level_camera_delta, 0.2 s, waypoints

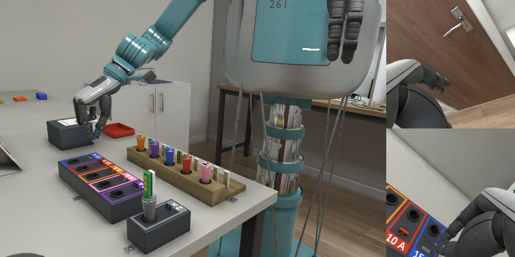R -228 212 654, -6 100 -4, -79 -7 -61, 0, tips 15 39 124, 17 52 125, 7 45 63. L 207 3 436, 0 100 0, 39 0 92, 96, tips 15 12 123, 21 -106 124, 4 -106 125. Base. Camera 313, 1 28 96, 100 -4 0

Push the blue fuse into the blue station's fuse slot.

R494522495500500500500t501510497i502489496m500500500 L500500500 B500500500
